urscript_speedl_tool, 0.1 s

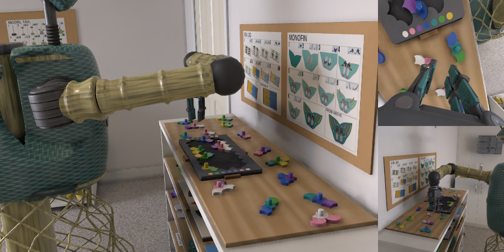R 11 388 1623, -1 100 -1, -90 0 44, 30. Base. Camera 479, -1 26 97, 100 5 0

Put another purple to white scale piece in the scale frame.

speedl(in_tool([-0.248, 0.137, 0.038, 0.00, 0.00, 0.00]), a=5)
rq_move(187)
set_base([0.000, 0.000, 0.00])
